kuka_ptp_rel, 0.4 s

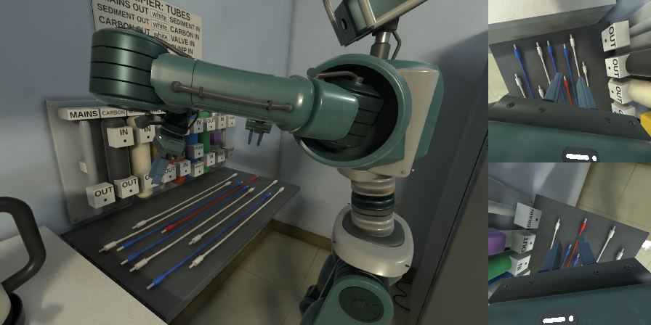R joints 105 54 -110 113 -109 83 -60, 486 -284 198, 32 -25 -91, -83 -53 -15, 31. L joints 103 48 -108 109 -106 88 -54, 486 263 196, 25 29 -92, 89 -45 10, 30. Torso joints 481. Base. Camera -8 631 427, 49 -82 -30, -85 -52 4

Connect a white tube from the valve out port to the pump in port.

R: PTP_REL {A1 -10.43, A2 -6.49, A3 -2.29, A4 -11.54, A5 -9.38, A6 -8.70, A7 6.99}
L: PTP_REL {A1 -9.79, A2 -7.76, A3 -2.52, A4 -12.89, A5 -7.48, A6 -6.78, A7 6.92}
